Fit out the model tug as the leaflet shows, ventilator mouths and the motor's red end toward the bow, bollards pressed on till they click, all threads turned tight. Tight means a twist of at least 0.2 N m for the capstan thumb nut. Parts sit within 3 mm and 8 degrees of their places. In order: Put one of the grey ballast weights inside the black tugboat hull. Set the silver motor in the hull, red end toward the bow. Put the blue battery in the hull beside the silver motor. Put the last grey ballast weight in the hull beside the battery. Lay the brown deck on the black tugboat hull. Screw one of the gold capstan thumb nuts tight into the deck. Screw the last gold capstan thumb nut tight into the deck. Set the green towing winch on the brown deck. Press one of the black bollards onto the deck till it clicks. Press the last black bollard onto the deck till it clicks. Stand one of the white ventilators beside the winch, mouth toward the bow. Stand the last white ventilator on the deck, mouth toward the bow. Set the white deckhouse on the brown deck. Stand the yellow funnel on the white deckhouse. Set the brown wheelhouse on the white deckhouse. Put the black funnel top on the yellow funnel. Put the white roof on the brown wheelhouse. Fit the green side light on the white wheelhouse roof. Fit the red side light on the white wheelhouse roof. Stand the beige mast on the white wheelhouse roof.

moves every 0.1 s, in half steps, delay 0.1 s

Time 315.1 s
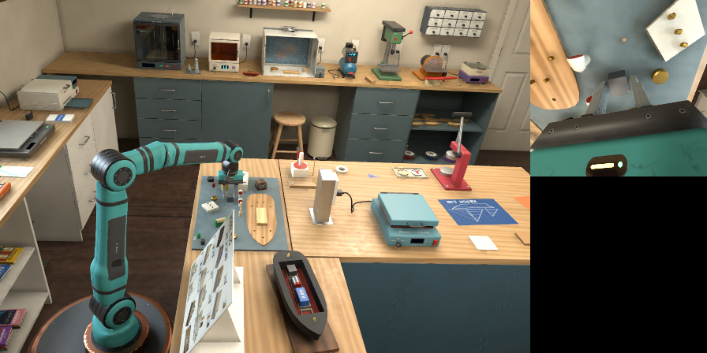C530 R478774669500600500401500487038

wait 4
R498498498500500500492
hold
hold
R498484500
R498468498
R501440490
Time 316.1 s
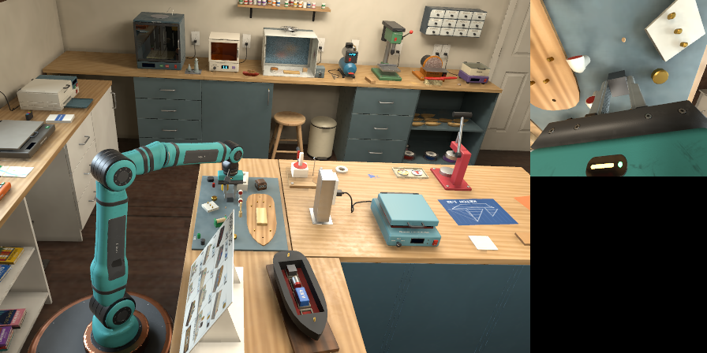C530 R478774669500600500401500488030

R507418477
R518400448
R532398417500498500500
R544406390
R550422373
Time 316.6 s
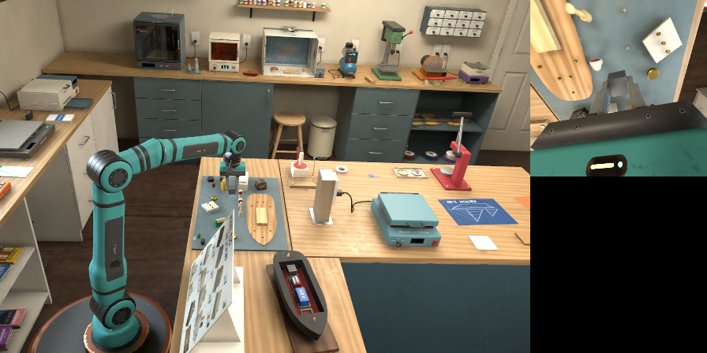C530 R481758662500600500401500488030

R554440364500498498500
R555452356
R558464354
R557470350498498500500
R559476351
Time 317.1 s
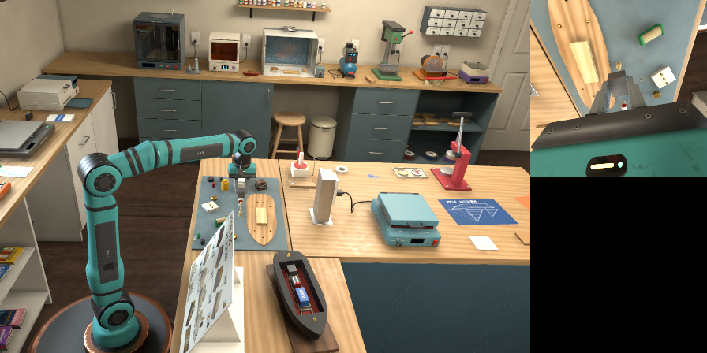C530 R492746634500600501401500486030

R559482351498498500500
R560486351498498500500
R559490349
R559494349498496500500
R560496349
